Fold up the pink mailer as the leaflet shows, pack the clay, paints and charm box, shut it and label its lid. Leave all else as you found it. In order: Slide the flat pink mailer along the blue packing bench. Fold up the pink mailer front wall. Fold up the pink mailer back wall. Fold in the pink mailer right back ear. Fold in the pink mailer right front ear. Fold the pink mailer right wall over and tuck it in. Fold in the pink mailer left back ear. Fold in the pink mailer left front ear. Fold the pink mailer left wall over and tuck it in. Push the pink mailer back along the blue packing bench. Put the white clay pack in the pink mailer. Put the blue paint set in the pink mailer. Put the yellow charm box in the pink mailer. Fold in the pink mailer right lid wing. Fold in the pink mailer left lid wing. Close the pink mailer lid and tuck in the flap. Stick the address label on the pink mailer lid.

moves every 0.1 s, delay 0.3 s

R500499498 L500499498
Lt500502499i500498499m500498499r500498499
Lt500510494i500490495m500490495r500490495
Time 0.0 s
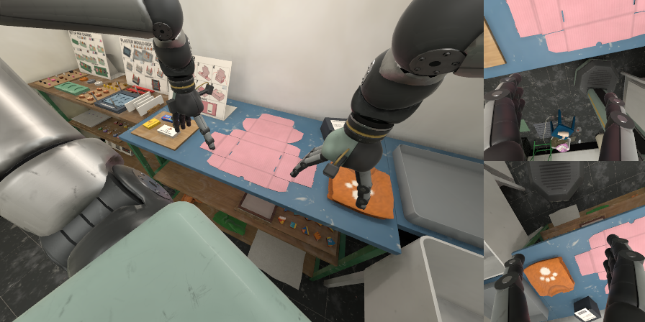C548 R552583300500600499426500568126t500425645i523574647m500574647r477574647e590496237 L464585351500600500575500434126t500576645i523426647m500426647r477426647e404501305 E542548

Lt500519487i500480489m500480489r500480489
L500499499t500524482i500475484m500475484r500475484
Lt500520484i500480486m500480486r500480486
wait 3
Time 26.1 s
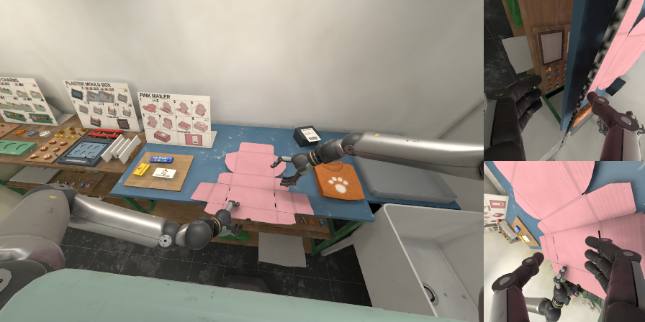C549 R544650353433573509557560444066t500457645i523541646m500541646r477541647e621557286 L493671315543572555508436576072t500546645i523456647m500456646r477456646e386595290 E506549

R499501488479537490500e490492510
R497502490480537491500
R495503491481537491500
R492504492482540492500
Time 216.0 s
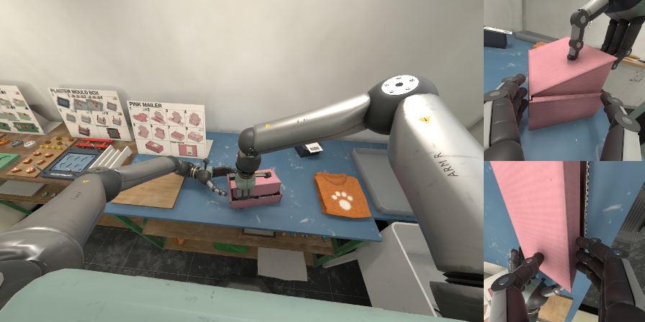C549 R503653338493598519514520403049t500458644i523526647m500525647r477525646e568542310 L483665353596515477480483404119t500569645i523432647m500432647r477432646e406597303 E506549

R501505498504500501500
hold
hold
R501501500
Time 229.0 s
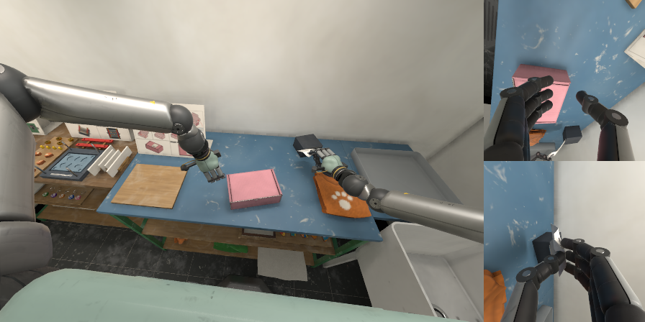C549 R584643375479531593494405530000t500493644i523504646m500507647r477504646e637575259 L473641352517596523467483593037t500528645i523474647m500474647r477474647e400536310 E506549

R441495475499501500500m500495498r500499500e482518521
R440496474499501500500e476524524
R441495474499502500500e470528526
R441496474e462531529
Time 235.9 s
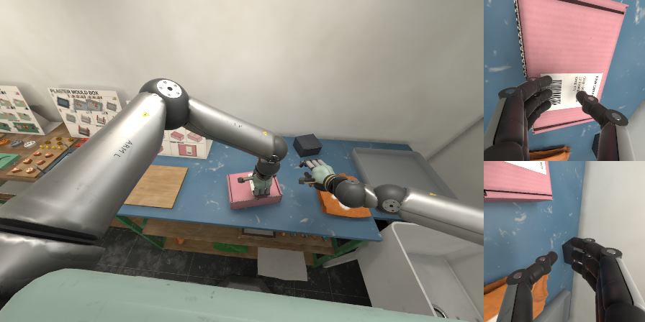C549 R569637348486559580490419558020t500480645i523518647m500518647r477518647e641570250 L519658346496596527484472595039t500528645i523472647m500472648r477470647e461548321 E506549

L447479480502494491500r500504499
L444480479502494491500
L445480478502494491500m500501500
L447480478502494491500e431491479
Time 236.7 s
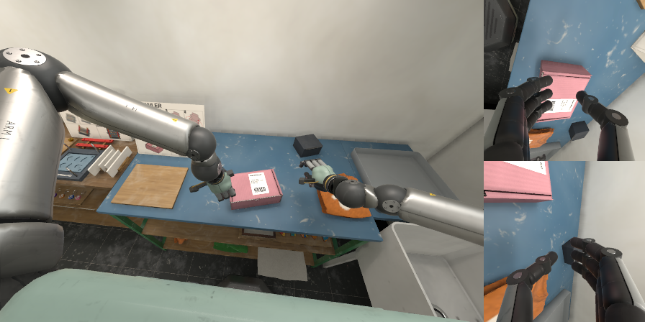C549 R569638348487559580490419558020t500480645i523518647m500518647r477518647e642570250 L482639332512593535464471589037t500528645i523473647m500473647r477473646e414534316 E506549

L501500501
hold
hold
hold
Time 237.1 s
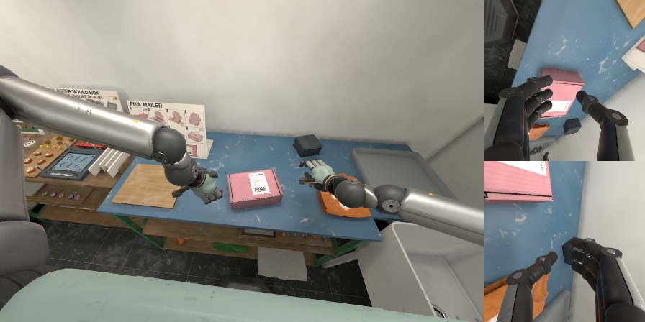C549 R569638349487559580490419558020t500480645i523518647m500518647r477518647e642570250 L473636329515592536460472587037t500528645i523473647m500474647r477473646e398534308 E506549

R498498498 L497499498
hold
L499500499
hold
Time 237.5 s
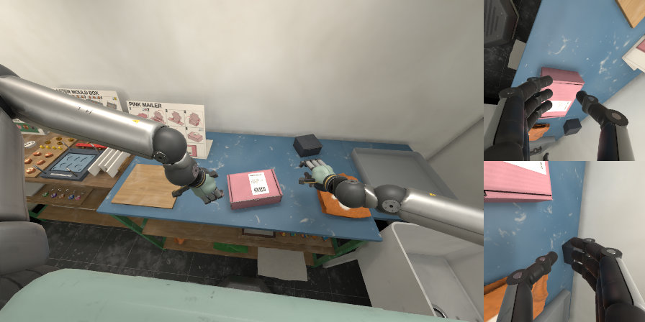C549 R569638349487559580490419558020t500480645i523518647m500518647r477518647e642570250 L473636328515592536460472587037t500528645i523473647m500474647r477473646e398534308 E506549

R500499499
Rt500499500i500501500m500501500r500501500 L499499499t500501500i500499500m500499500r500499500
R505495498t500496500i500505500m500505500r500505500 L493497500t500505500i500496500m500495500r500495500
R511492497t500492500i500508500m500508500r500508500 L486494502t500508500i500492500m500492500r500492500
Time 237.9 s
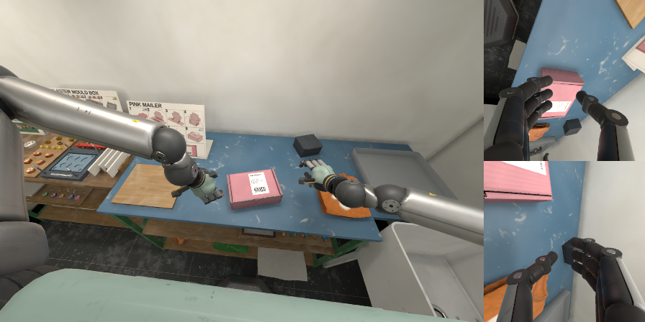C549 R569638348487559580490419558020t500480645i523518647m500518647r477518647e642570250 L473636328515592536460472587037t500528645i523473647m500474647r477473646e397534307 E506549

R513490496t500489500i500511500m500511500r500511500 L483493503t500511500i500489500m500489500r500489500
R513489496t500488500i500512500m500512500r500512500 L482492503t500512500i500488500m500488500r500488500
R514490497t500487500i500512500m500512500r500512500 L482492503t500513500i500488500m500488500r500488500
R514491498t500487500i500512500m500512500r500512500 L483493503t500513500i500488500m500488500r500488500
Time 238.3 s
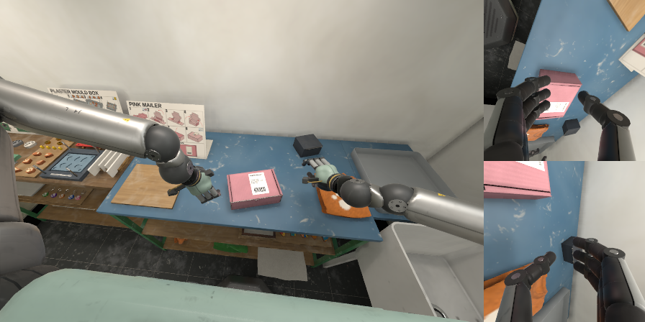C549 R572636348487559580490419558030t500476645i523523647m500523647r477523647e643569247 L469634329515592536460472587046t500533645i523468647m500469647r477468646e394534305 E506549

R514490498t500487500i500512500m500512500r500512500 L483493503t500512500i500490500m500489500r500489500
R515490497t500490500i500509500 L483492504r500493500
R514490496 L483493503
R513490496 L484493503
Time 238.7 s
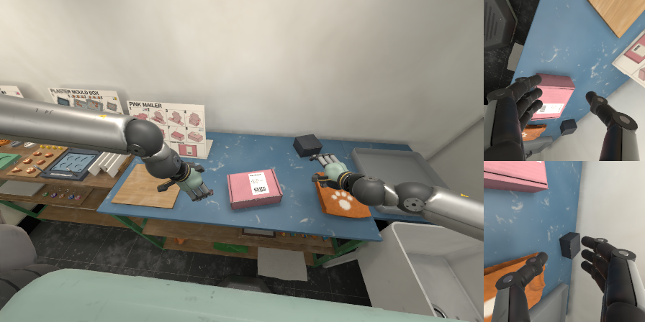C549 R578631347486559580491419558057t500462645i523537647m500537647r477537647e645566242 L462631331515592536460472588073t500546645i523455647m500455647r477455647e385534298 E506549

R508493498 L489495501
hold
hold
hold
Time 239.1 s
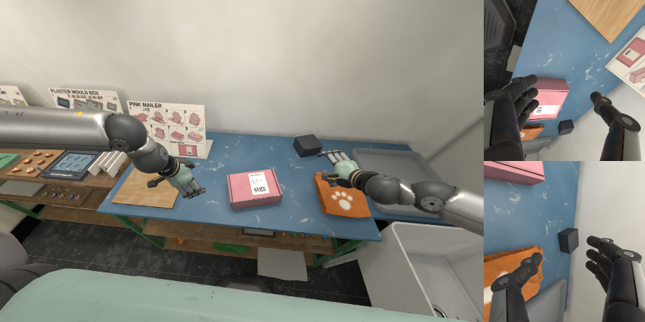C549 R584627346487559580491419558071t500455645i523544647m500543647r477543647e646563236 L455629333515592536460472587085t500552645i523450647m500449647r477450647e378536291 E506549

hold
hold
hold
hold
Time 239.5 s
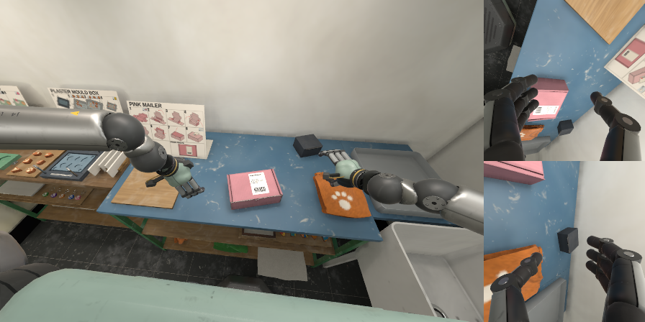C549 R584627346487559580491419558071t500455645i523544647m500544647r477543647e646562235 L454628333515592536460472587085t500552645i523450647m500449647r477450647e377536290 E506549

hold
hold
hold
hold
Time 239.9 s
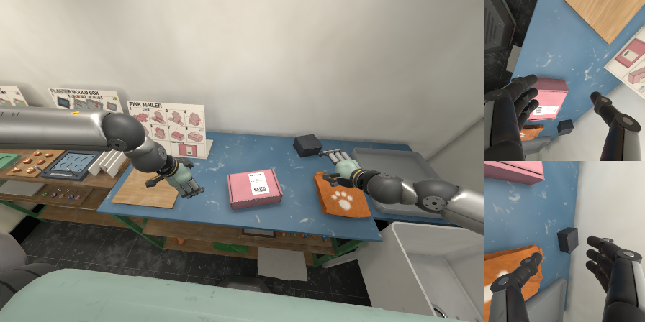C549 R584627346487559580491419558071t500455645i523544647m500544647r477543647e646562235 L454628333515592536460472587085t500552645i523450647m500449647r477450647e377536290 E506549

hold
hold
hold
hold
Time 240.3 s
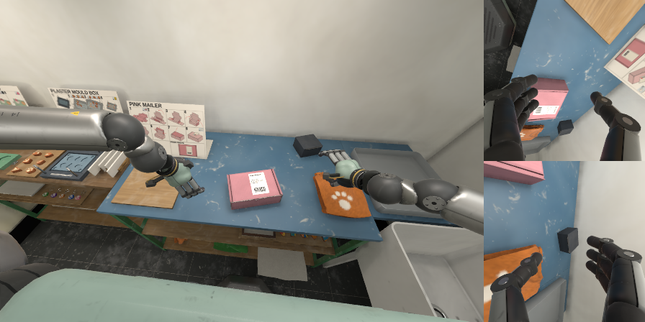C549 R584627346487559580491419558071t500455645i523544647m500544647r477543647e646562235 L454628333515592536460472587085t500552645i523450647m500449647r477450647e377536290 E506549

hold
hold
hold
hold
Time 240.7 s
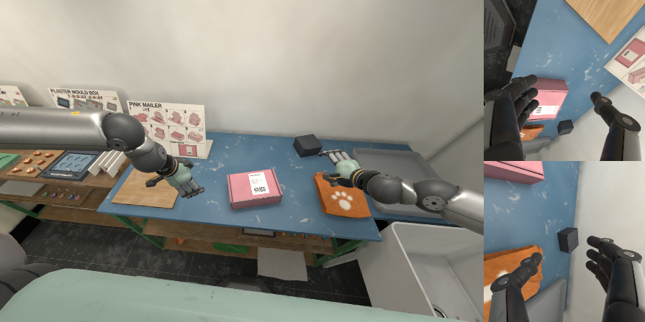C549 R584627346487559580491419558071t500455645i523544647m500544647r477543647e646562235 L454628333515592536460472587085t500552645i523450647m500449647r477450647e377536290 E506549

done
